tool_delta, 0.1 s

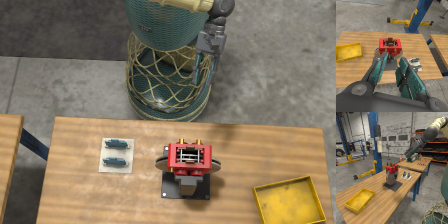R 107 973 494, -18 69 -71, -94 10 33, 32. Base. Camera 1435, -1 93 36, 100 1 0

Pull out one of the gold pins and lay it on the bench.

R502506532503501496500
